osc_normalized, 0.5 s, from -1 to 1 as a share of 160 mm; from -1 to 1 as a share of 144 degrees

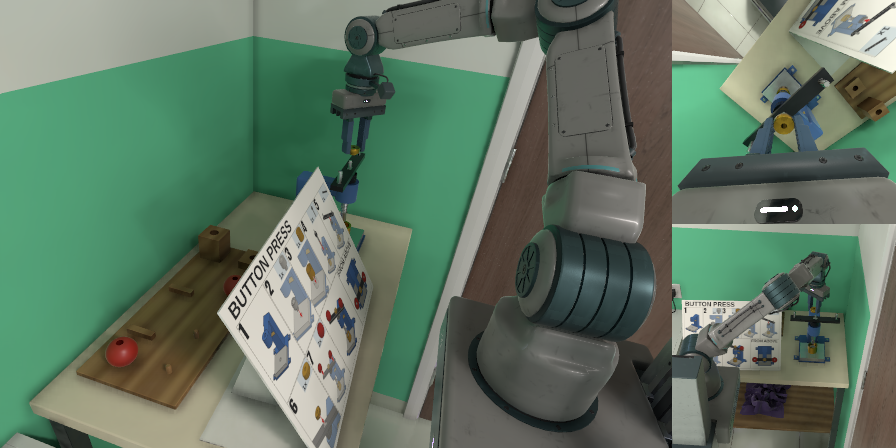R 422 -411 268, -1 -1 -100, 64 77 -1, 29. Base. Camera 256 434 594, 18 -83 -52, -96 -27 11

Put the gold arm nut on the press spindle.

[0.007, -0.026, -0.031, 0.001, 0.000, 0.004, 1.00, 0.000, 0.000, 0.000]
